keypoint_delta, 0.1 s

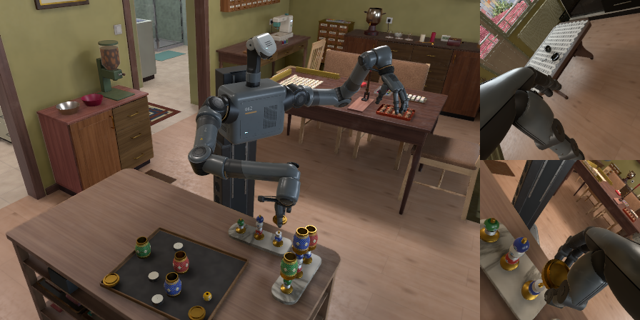R 166 880 1131, 0 100 0, 12 0 99, 47, tips 16 15 123, 26 79 125, 6 79 124, -13 42 57. L 653 575 1534, 0 100 0, -49 0 87, 96, tips 17 13 122, 29 -106 123, 6 -107 125, -18 -107 121. Camera 1020, 1 49 87, 100 -2 0

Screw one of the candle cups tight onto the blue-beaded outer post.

R499502499503500515499500486t502520497i499490499m500490498r500500500 L500500500
